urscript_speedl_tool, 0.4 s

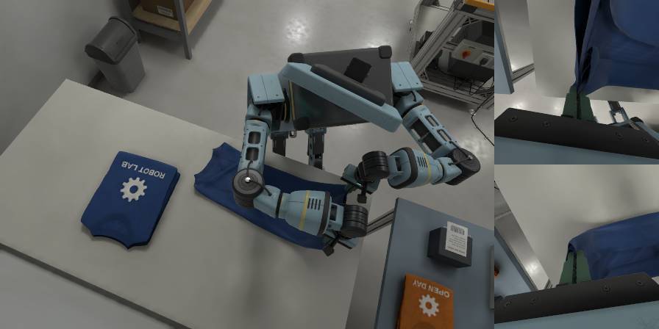R 308 983 181, -7 100 -7, -88 -3 47, 3. L 408 982 368, -2 100 2, -88 -3 48, 4. Base. Camera 1159, 3 91 42, 100 -4 0

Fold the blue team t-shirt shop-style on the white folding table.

speedl(in_tool([0.004, 0.088, -0.063, 0.04, -0.02, 0.01]), a=5) # right
rq_move(255) # right
speedl(in_tool([-0.001, 0.088, -0.065, 0.05, 0.00, 0.00]), a=5) # left
rq_move(255) # left
set_base([0.000, 0.000, 0.000])
